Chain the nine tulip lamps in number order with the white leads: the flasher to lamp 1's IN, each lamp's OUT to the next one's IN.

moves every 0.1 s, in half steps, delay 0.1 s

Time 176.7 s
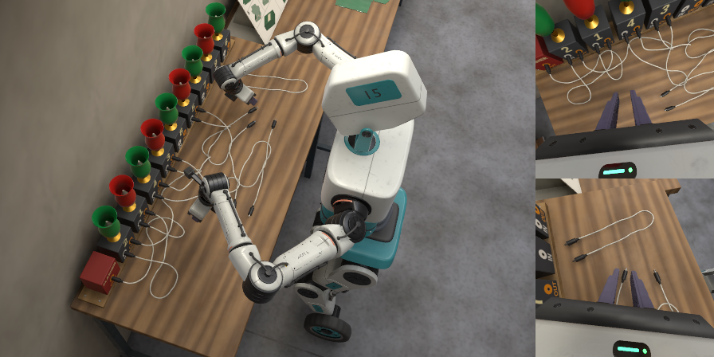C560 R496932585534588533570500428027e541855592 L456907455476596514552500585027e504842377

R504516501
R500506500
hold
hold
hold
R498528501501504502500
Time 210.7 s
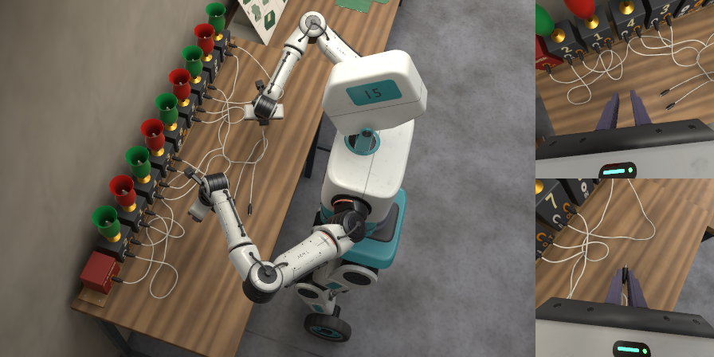C560 R503927561496588547599499510013e543843590 L456907455476596514552500585027e504842377

R403490448501440502500e476494467
R401500450499442502500e477502469
R402508452498442501500e479510475
R400514455498444501500
R401520457499446502500
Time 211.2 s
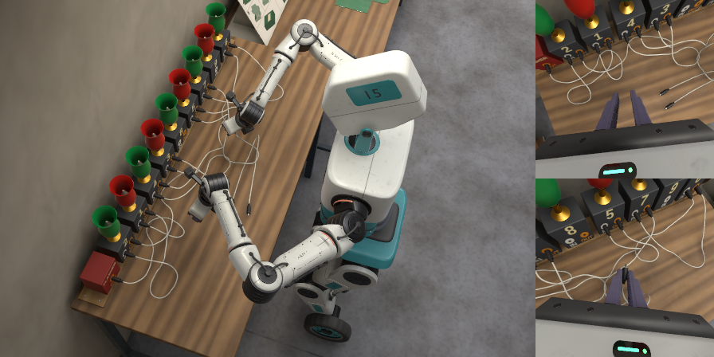C560 R473925546470589536575499566013e534844580 L456907455476596514552500585027e504842378

R401526463499446502500
R401532471501450502500
R405536480499454502500e480536479
R423534492499468502500
R445528503499482502500
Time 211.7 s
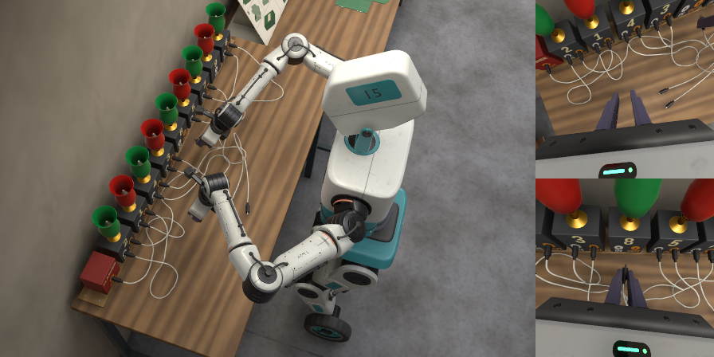C560 R449932538458588520541499591013e529851575 L456907455476596514552500585027e504842377

R470518504
R488508503500498500500
hold
hold
hold
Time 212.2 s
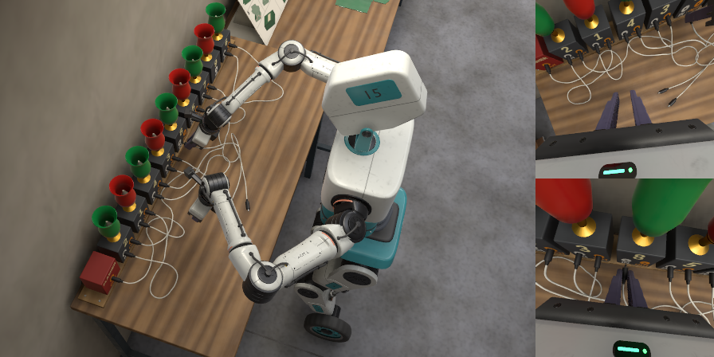C560 R441936538456588516533500594013e527856572 L456907455476596514552500585027e504842377

hold
R494504502
R488506503
R485504504
R483500505
R481498505
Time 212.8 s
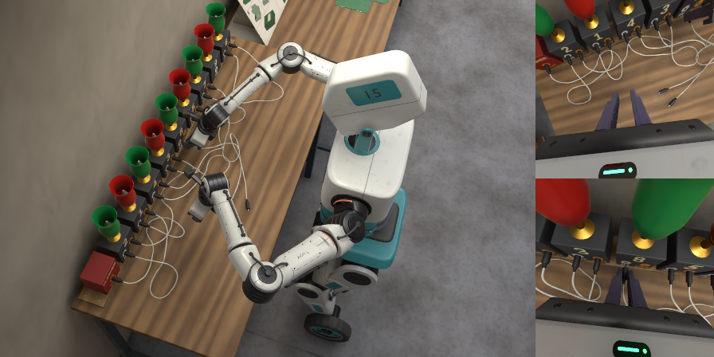C560 R439937539456588516533500594013e527857571 L456907455476596514552500585027e504842377

R479498508
R475498509
R472498510
R472498512
R479498508
